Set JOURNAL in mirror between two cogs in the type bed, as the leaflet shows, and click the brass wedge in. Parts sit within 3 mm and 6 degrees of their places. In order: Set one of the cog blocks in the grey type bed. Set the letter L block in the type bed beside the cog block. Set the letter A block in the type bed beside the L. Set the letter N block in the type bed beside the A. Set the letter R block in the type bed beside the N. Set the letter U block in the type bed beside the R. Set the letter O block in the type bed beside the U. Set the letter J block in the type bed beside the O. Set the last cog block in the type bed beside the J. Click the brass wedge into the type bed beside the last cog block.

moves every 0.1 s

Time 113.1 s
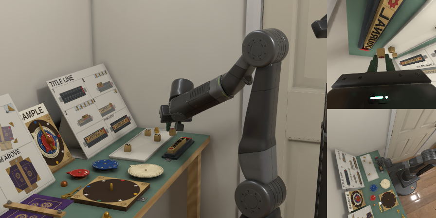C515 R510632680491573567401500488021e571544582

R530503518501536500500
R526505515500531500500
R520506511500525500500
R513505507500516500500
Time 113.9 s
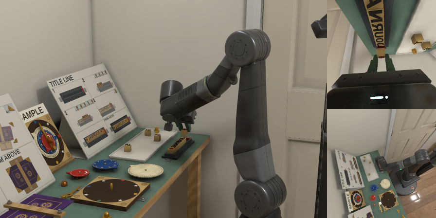C515 R521634687523573564406500535021e560545591

hold
R500504499
R500509499
R500512499
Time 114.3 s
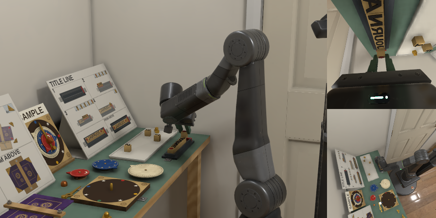C515 R521637686523573564406500535021e559546592

R500512499
R500509499
R500507499
R499505498
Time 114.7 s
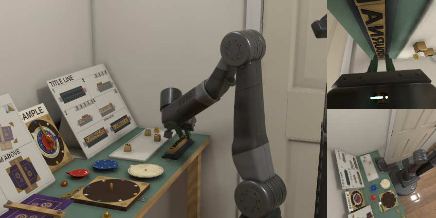C515 R521641686523573564406499535021e557546594

R499503497500500500515
hold
hold
hold
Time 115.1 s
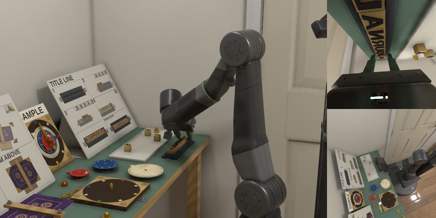C515 R520642686523573564406500535036e557546594

hold
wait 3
R500496500500500500492
R500492500
R501488499
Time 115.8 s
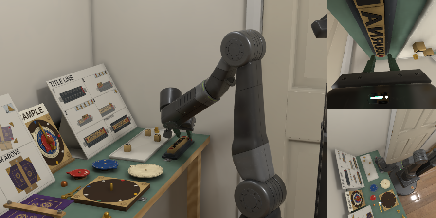C515 R520640686523573564406500535028e558546593

R500485499
R498485502499502500500
R496487505497505501500
R490491513492512504500
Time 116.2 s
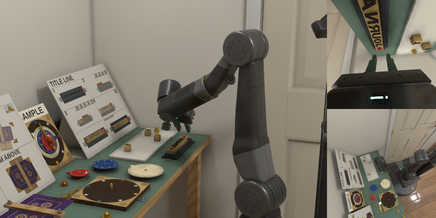C515 R519634687525575562407500538028e559546592

R483494522487519507500
R477498529484524510500
R474500531483527513500
R474500532484528515500
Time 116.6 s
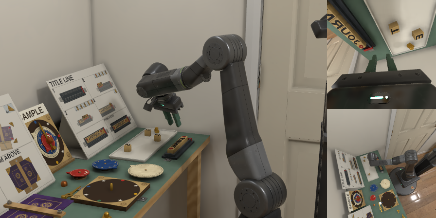C515 R510633699529590532426500568028e544552609

R474499533486528517500
R475501532489527518500
R476504529492526518500
R481505523494521515500
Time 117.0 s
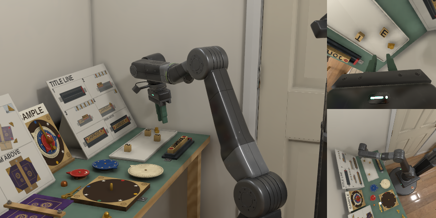C515 R498634713512599505461500592028e535563629

R486504517496515512500
R492503510499509507500
R497501504500505503500
R499500501
